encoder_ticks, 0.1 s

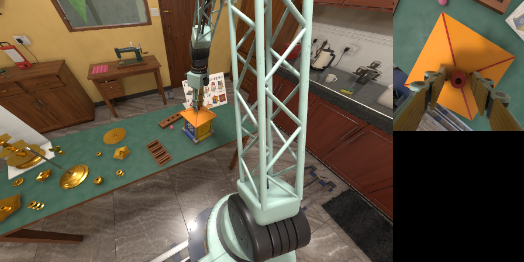R joints 11 30 114 0 36 133, 698 -134 1032, 0 0 -100, 58 -81 0, 52. Torso joints 158. Camera 51 177 1585, 60 -28 -75, -42 -91 0
2178,2393,3340,2051,2457,3558,52,158

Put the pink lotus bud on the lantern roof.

2178,2390,3339,2051,2462,3558,52,158
